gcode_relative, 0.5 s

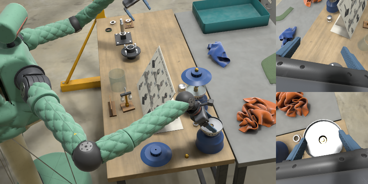R 738 -777 150, 56 -25 -79, -41 -91 0, 86. L 837 29 351, 19 -72 -66, -95 3 -31, 110. Camera -62 -1667 1388, 33 68 -65, 86 -50 -8

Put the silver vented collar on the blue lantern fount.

T1 G91 G1 X0.1 Y0.2 Z-8.1 A0.0 B0.0 C0.0 S89.0
T2 G91 G1 X0.0 Y0.1 Z0.0
